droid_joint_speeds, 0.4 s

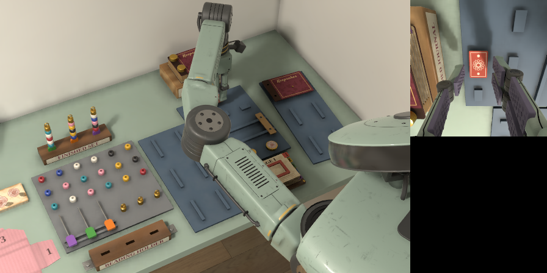R joints 3 99 93 56 81 93 52, 791 -349 52, 0 0 -100, -93 37 0, 40. Torso joints 618. Base. Camera -27 692 1328, 42 -52 -74, -76 -64 2

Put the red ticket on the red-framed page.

[-0.01, -0.07, 0.04, 0.03, 0.04, -0.07, -0.02, 0.67, 0.000, 0.000, 0.000, 0.000]
